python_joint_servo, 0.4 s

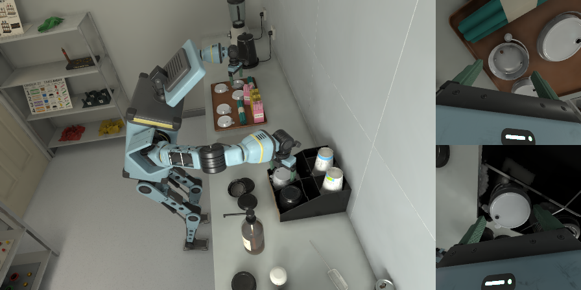R joints 133 32 -122 67 -66 78 -17, 618 -293 95, -1 0 -100, 70 -72 0, 102. L joints 118 81 -96 81 91 -88 -35, 443 607 59, 0 0 -100, -57 -82 -1, 104. Torso joints 436. Base. Camera 479 -1173 1165, -10 72 -69, 99 0 -15
right.servo_j([2.322, 0.564, -2.132, 1.172, -1.149, 1.364, -0.293])
right.gripper.move(0.102)
left.servo_j([2.060, 1.418, -1.680, 1.419, 1.583, -1.542, -0.611])
left.gripper.move(0.104)
torso.move(0.436)
base.move(0.000, 0.000, 0.000)

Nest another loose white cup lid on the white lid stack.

right.servo_j([2.487, 0.711, -2.118, 1.488, -1.170, 1.425, -0.200])
right.gripper.move(0.104)
left.servo_j([1.994, 1.413, -1.696, 1.415, 1.586, -1.459, -0.609])
